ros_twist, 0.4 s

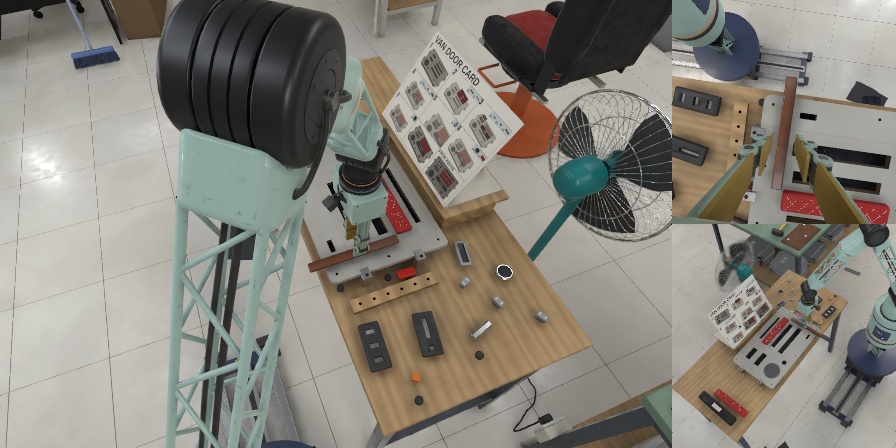R 499 -433 124, 0 0 -100, 100 0 0, 42. Base. Camera -21 -177 1036, 53 -21 -82, -36 -93 0

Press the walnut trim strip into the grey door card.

twist: {linear: {x: -0.001, y: 0.003, z: -0.050}, angular: {x: 0.00, y: 0.00, z: 0.00}}
gripper: {position: 0.042}
cmd_vel: {linear: {x: 0.000, y: 0.000}, angular: {z: 0.000}}
